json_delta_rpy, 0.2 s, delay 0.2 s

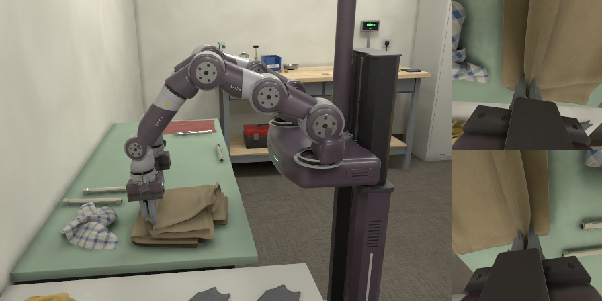R 523 -59 213, -4 1 -100, 100 -3 -4, 11. L 529 151 210, -6 0 -100, -100 5 6, 10. Base. Camera 380 1181 759, -6 -94 -32, -100 8 -2

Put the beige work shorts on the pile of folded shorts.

{"right": {"position": {"x": 1.0, "y": 0.1, "z": -0.9}, "grip": 0.07}, "left": {"position": {"x": 1.4, "y": 0.1, "z": -1.1}, "grip": 0.06}}
